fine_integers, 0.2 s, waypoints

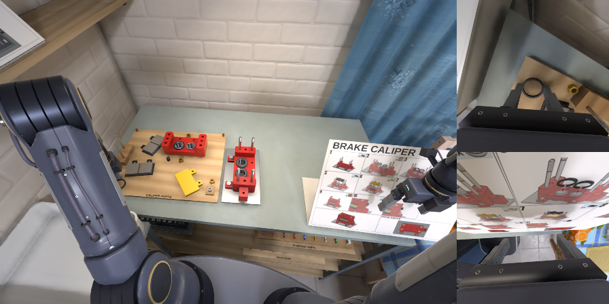R 382 -418 962, 0 0 -100, 12 -99 0, 100. L 349 502 843, 0 0 -100, 88 47 0, 45. Base. Head 12 50. Camera 47 16 1501, 62 13 -77, 20 -98 0
38246,-41840,96230,31314,1885,39,9995,34936,50153,84282,16109,26944,-22,4528,0,0,0,2032,8781

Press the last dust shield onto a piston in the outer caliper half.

38321,-41865,96189,31360,2078,-80,9995,37475,47575,88954,16096,26932,17,3528,64,48,6,2034,8780
